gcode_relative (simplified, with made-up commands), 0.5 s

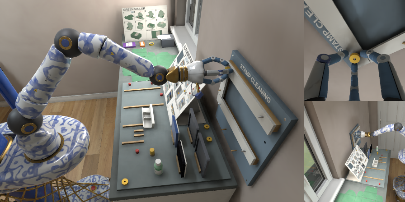R 821 63 397, 100 -1 -1, 0 88 -47, 34, tips 0 -25 147, 21 13 147, -21 13 147. Base. Camera 514 -517 801, 3 74 -67, 100 -8 -4

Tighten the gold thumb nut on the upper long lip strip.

G91 G1 X0.6 Y0.1 Z-0.6 A12.5 B-0.1 C0.4 S8.2
M100 (thumb) 0.0 9.5 0.0
M100 (index) -7.8 -4.6 0.1
M100 (middle) 4.2 -2.7 0.2
